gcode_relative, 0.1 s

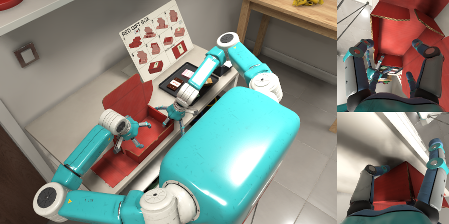R 369 -129 904, 31 22 -93, -2 97 23, 28, tips 0 -18 123, 87 0 115, 0 24 123, -88 0 115. L 383 52 1007, 10 -47 -88, 51 78 -36, 103, tips 0 58 123, 58 0 123, 0 -58 123, -57 0 124. Base. Camera -148 447 1901, 43 -48 -76, -76 -65 -2

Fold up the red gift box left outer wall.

T1 G91 G1 X0.0 Y0.0 Z0.0 A0.0 B0.0 C0.0 S25.7
T1 M100 (thumb) 0.0 -1.1 0.0
T1 M100 (index) 0.9 0.0 -0.6
T1 M100 (ring) -0.9 0.0 -0.7
T2 G91 G1 X-3.4 Y21.8 Z-1.9 A-0.4 B2.7 C3.1 S102.8
